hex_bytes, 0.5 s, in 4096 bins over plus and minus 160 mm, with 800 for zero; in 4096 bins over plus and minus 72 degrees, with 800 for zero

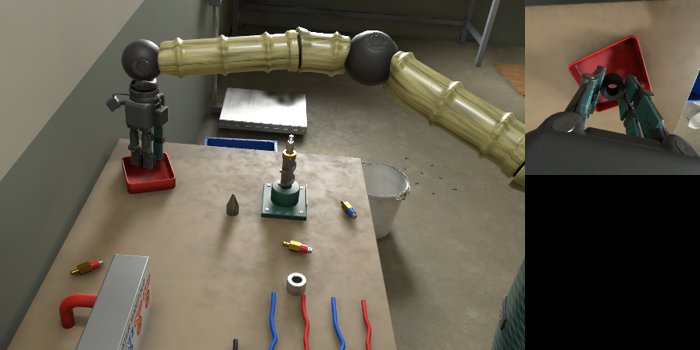R -221 688 1101, -1 100 -1, 37 1 93, 33. Camera 751, 4 55 83, 100 -7 0

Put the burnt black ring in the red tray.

7FE7F8984800800800C9B
